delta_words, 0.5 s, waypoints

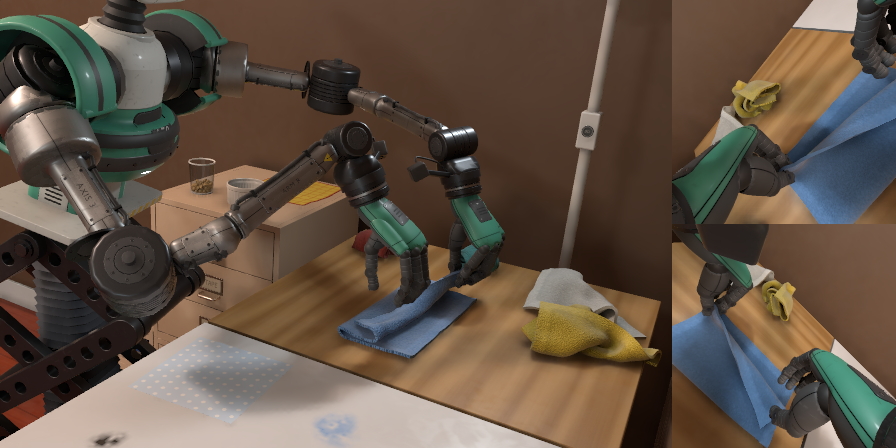R 105 415 928, -13 99 5, 92 14 -37, 31, tips 15 24 124, 21 70 125, 4 70 125, -13 70 122, -28 73 110. L 235 450 1065, -16 97 18, -68 -24 69, 0, tips 15 -39 125, 21 -52 126, 4 -52 126, -12 -47 121, -27 -49 109. Base. Camera 670, 2 33 94, 100 -7 0

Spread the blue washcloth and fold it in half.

R right 1 up 3 away 2 tipnear 1 tipright 1 open 7t500496500i500504500m500504500r500504500l500504500 L right 0 open 1t503474489i499515494m501507497r500500500l500500500 B500500500
